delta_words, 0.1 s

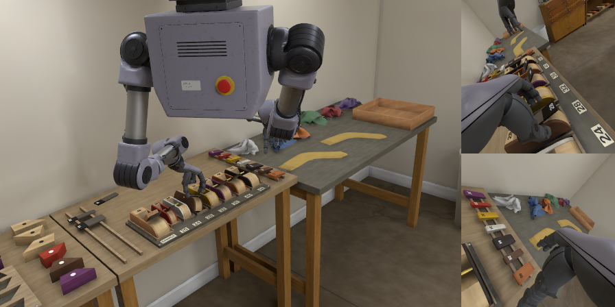R 128 681 1675, -6 100 -4, 38 6 92, 96, tips 15 -12 123, 26 105 124, 5 106 125, -16 106 122, -40 102 103. L -192 758 1438, 2 99 -15, -72 -9 -69, 49, tips 15 -15 125, 23 -79 125, 5 -79 125, -11 -40 66, -27 -38 60. Base. Camera 1698, -2 39 92, 100 6 0

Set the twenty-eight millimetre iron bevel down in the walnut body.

R right 0t500500500 L left 13 down 3 away 15 tipnear 1 cw 2 tipleft 5 open 1t500501500i500500500m500500500r500500500l500500500
